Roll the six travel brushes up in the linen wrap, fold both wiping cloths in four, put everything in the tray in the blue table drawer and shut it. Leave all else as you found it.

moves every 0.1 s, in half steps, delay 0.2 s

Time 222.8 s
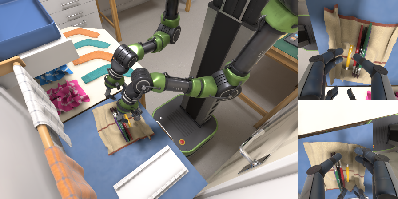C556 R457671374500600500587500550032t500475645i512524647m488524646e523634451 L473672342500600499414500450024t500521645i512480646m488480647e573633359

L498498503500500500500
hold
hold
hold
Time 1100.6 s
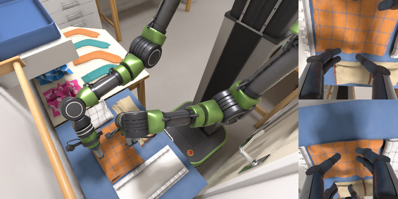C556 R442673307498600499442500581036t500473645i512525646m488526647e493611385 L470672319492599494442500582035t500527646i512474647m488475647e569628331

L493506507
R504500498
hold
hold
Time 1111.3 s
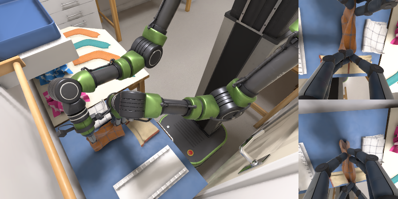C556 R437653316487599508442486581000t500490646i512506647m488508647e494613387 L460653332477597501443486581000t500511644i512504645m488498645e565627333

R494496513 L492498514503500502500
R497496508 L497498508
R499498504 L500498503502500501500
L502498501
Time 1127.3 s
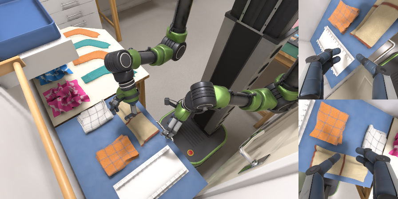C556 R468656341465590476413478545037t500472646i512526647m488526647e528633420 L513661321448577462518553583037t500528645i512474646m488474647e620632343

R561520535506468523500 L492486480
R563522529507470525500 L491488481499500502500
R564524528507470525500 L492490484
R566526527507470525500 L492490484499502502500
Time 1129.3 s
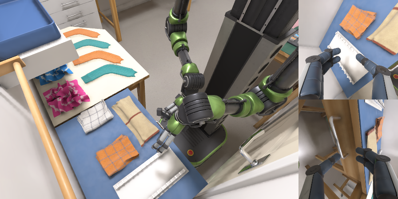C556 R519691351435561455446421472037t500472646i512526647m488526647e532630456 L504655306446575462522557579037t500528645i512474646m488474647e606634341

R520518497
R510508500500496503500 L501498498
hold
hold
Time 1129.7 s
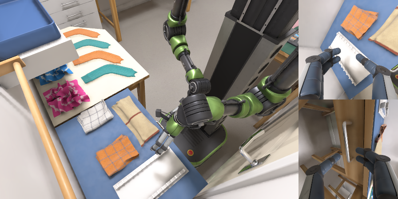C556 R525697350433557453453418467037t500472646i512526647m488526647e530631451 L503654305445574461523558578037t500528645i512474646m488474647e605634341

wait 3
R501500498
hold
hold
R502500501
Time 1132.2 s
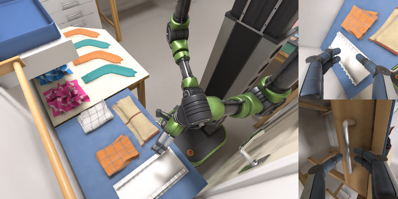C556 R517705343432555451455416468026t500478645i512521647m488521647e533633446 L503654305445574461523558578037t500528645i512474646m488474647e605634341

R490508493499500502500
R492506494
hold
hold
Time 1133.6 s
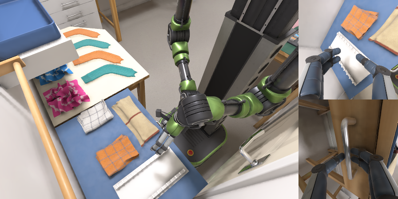C556 R514707341432554451456416468011t500485645i512513647m488513647e534633444 L503654305445574461523558578037t500528645i512474646m488474647e605634341

Rt500504500i500494500m500495500
Rt500504500m500495500
Rt500504501
Rt500501500m500499499
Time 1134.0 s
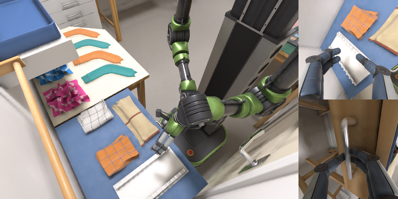C556 R514707341432554451456416468001t500490645i512507647m488507647e534633444 L503654305445574461523558578037t500528645i512474646m488474647e605634341

Rt500505498i500495498m500495498
Rt500512494i500490496m500490496
Rt500519490i500484492m500484493
Rt500519489i500484492m500484492
hold
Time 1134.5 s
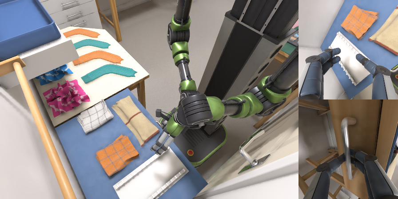C556 R514707341432554451456416468000t500494645i512502646m488503646e534633444 L503654305445574461523558578037t500528645i512474646m488474647e605634341

hold
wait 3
R507496505
R511496508
R518498513501500498500
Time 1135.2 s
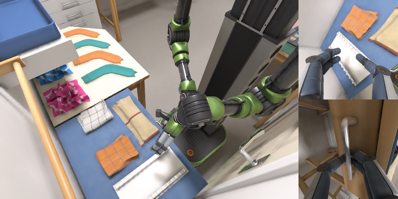C556 R514707341432554451456416468000t500495644i512500645m488501645e534633444 L503654305445574461523558578037t500528645i512474646m488474647e605634341

R525498517
R529496521501500498500
R531496522502500497500
R532496520502500497500
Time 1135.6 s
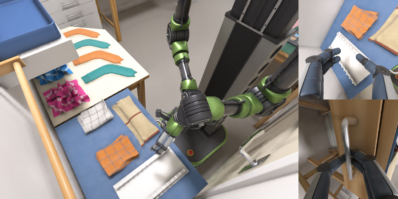C556 R516708343432555452455416468000t500496644i512500645m488501645e534633444 L503654305445574461523558578037t500528645i512474646m488474647e605634341

R531498522503500495500
R531498522503500495500
R531496522503500495500
R532496520505500493500
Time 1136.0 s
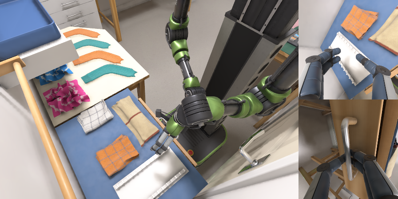C556 R522708347433558453453418466000t500496644i512500645m488501645e532632447 L503654305445574461523558578037t500528645i512474646m488474647e605634341

R531496519505500493500
R531496519505500493500
R531496522505500493500
R531496522505500493500
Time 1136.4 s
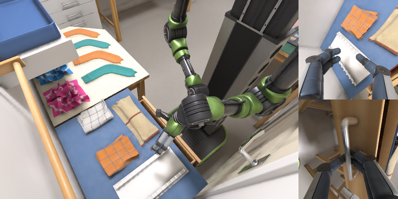C556 R527708351436561454450421464000t500496644i512500645m488501645e530632448 L503654305445574461523558578037t500528645i512474646m488474647e605634341

R532496520505500493500
R532498520505500493500
R532496520505500493500
R532496520505500493500
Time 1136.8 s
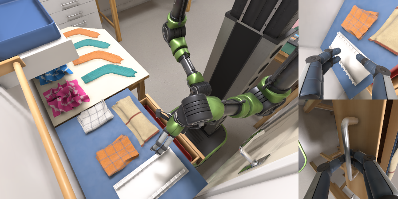C556 R532708354438565456447424462000t500496644i512500645m488500645e529632449 L503654305445574461523558578037t500528645i512474646m488474647e605634341

R531496519505500493500
R531496519503500492500
R531496519504500491500
R532496520506500492500
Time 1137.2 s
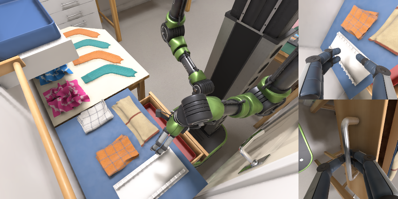C556 R537708358440568458445427460000t500496644i512500645m488500645e527632450 L503654305445574461523558578037t500528645i512474646m488474647e605634341

R532496520506500492500
R532496520505500493500
R532496520505500493500m500487493
R532496520506500492500
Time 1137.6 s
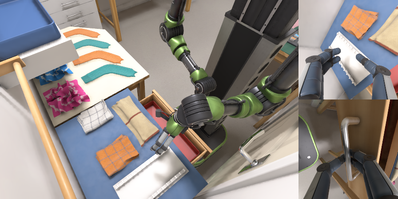C556 R542708361444573460441431458000t500496644i512500645m488500645e526631450 L503654305445574461523558578037t500528645i512474646m488474647e605634341

R532496520506500492500
R531496519506500492500
R527496517505500493500
R524496514503500495500
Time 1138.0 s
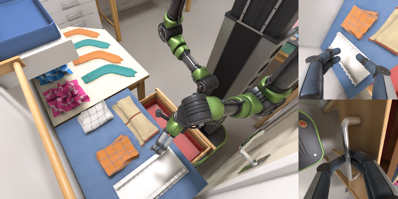C556 R548708366448577463438436455000t500496644i512500645m488500645e524631450 L503654305445574461523558578037t500528645i512474646m488474647e605634341

R518496510
R513496506
R508496503501500498500
hold
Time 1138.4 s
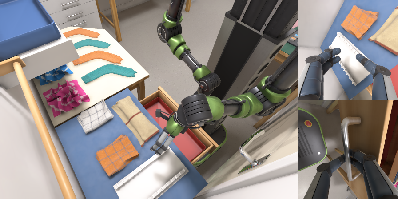C556 R550708368449578464436438454000t500496644i512500645m488500645e523631450 L503654305445574461523558578037t500528645i512474646m488474647e605634341

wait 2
R504496501
R506496502500500497500
R509496504501500496500
R513496506503500495500
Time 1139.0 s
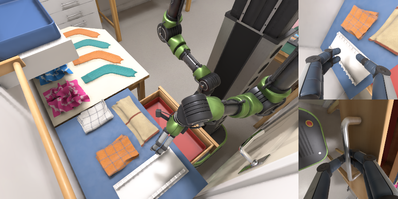C556 R551708368450579465436438454000t500496644i512500645m488500645e523631450 L503654305445574461523558578037t500528645i512474646m488474647e605634341

R514496508503500495500
R516496509503500495500
R516496509503500495500
R516496509503500495500
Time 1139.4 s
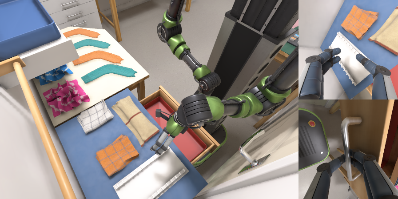C556 R552708369452581466435441453000t500496644i512500645m488500645e523631450 L503654305445574461523558578037t500528645i512474646m488474647e605634341

R516496509505500493500
R516498509505500493500
R516498509505500493500
R514498508
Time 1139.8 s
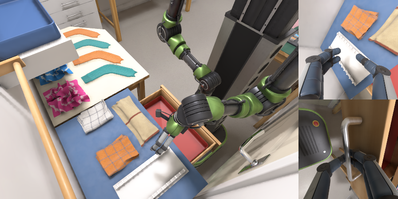C556 R554708370455583468433444452000t500496644i512500645m488500645e523631450 L503654305445574461523558578037t500528645i512474646m488474647e605634341

R513496506502500497500
R509496504502500497500
hold
hold
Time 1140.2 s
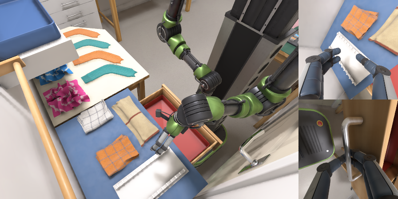C556 R556708372457585470431447450000t500496644i512500645m488500645e523631450 L503654305445574461523558578037t500528645i512474646m488474647e605634341

hold
R506498502
R508498503501500498500
R511496505502500497500
R511496508503500495500
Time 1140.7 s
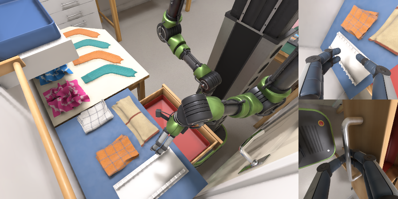C556 R557708372458586470430449450000t500496644i512500645m488500645e523631450 L503654305445574461523558578037t500528645i512474646m488474647e605634341

R513496509503500495500
R516496509503500495500
R516496509503500495500
R516496509502500494500
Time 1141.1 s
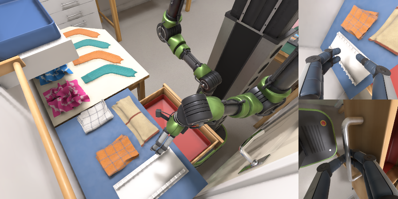C556 R558708373460587472429451449000t500496644i512500645m488500645e523631450 L503654305445574461523558578037t500528645i512474646m488474647e605634341

R516496509503500492500
R516496509505500493500
R516496509505500493500
R514496508503500495500
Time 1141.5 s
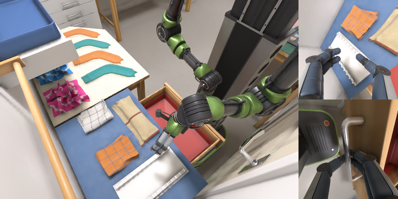C556 R561708375464590474427456448000t500496644i512500645m488500645e522631450 L503654305445574461523558578037t500528645i512474646m488474647e605634341

R511496508
R508496506502500497500
hold
hold
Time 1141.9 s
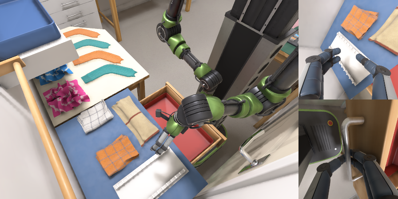C556 R563708376466591476426458447000t500496644i512500645m488500645e522631450 L503654305445574461523558578037t500528645i512474646m488474647e605634341

hold
R506496502
hold
R509496504501500498500
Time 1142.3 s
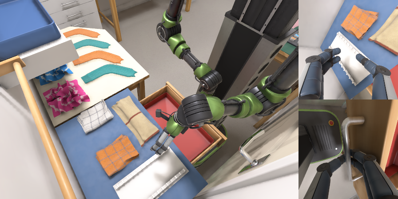C556 R563708377467591476426460447000t500496644i512500645m488500645e522631450 L503654305445574461523558578037t500528645i512474646m488474647e605634341

R511496505502500497500
R513496506
R510496507502500497500
R510496507502500497500
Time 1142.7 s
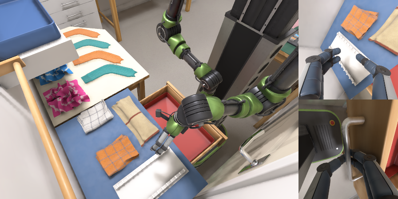C556 R564708377468592478425461446000t500496644i512500645m488500645e522631450 L503654305445574461523558578037t500528645i512474646m488474647e605634341

R511496505503500495500
R513496506
R511496505502502497500
R509496504502502497500
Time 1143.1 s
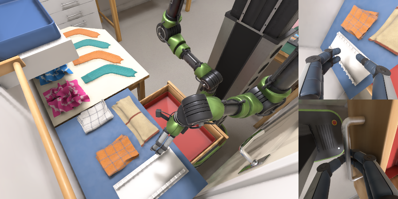C556 R566709378470593479424464445000t500496644i512500645m488500645e522631450 L503654305445574461523558578037t500528645i512474646m488474647e605634341

R508496503
hold
hold
hold
